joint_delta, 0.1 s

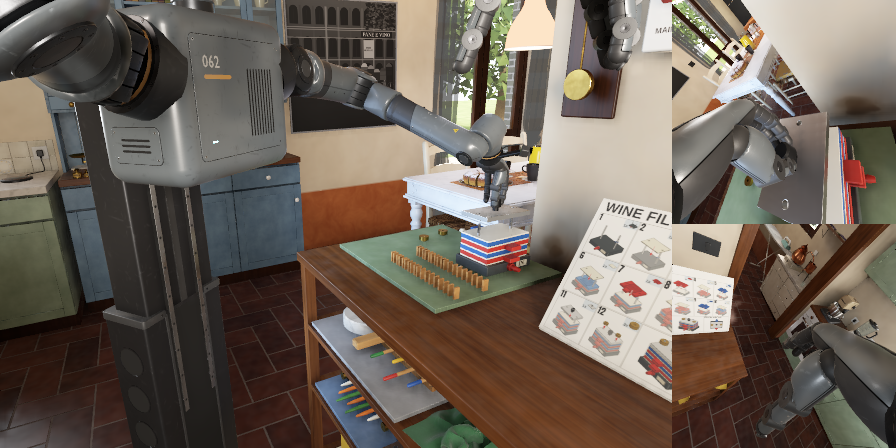R joints 70 65 -33 103 -112 96 -135, 554 -143 522, 0 0 -100, 100 0 0, 96, tips 17 -13 122, 29 106 123, 6 107 125, -18 107 121. L joints 6 85 -31 96 43 -74 110, 470 627 195, 0 1 -100, -9 -100 -1, 19, tips 16 -30 123, 25 -64 124, 6 -65 125, -14 -59 121. Torso joints 852. Base. Camera 569 -581 499, -42 86 -30, 90 43 -3

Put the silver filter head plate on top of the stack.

R498502501501501499500500 L504496497499494492505485t505467485i498521492m500513495r500499500 B500500500
